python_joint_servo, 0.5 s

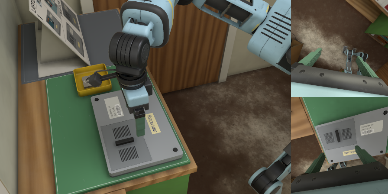R joints -16 134 51 89 117 -82 51, 564 -333 129, 0 1 -100, -33 -94 -1, 96. L joints 31 119 29 129 -53 89 -133, 351 326 200, 0 0 -100, 0 -100 0, 110. Torso joints 269. Base. Camera 840 121 716, -40 -59 -70, -81 58 -2
right.servo_j([-0.276, 2.331, 0.892, 1.562, 2.033, -1.428, 0.895])
right.gripper.move(0.096)
left.servo_j([0.548, 2.076, 0.513, 2.253, -0.920, 1.551, -2.314])
left.gripper.move(0.110)
torso.move(0.269)
base.move(0.000, 0.000, 0.000)

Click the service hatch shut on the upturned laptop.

right.servo_j([-0.188, 2.306, 0.905, 1.632, 2.062, -1.489, 0.943])
right.gripper.move(0.110)
